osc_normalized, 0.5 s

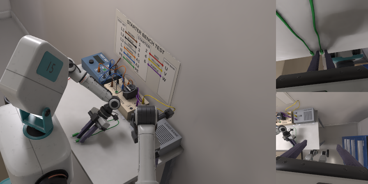R 384 -216 404, 22 17 -96, -13 -97 -20, 128. L 306 214 18, -75 -4 -66, 5 -100 1, 22. Base. Camera -58 -731 1309, 43 59 -68, 85 -51 10

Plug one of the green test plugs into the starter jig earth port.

[0.000, 0.000, 0.000, 0.000, 0.000, 0.000, -1.00, 0.000, 0.000, 0.000, 0.000, 0.000, 0.000, 1.00, 0.000, 0.000, 0.000]
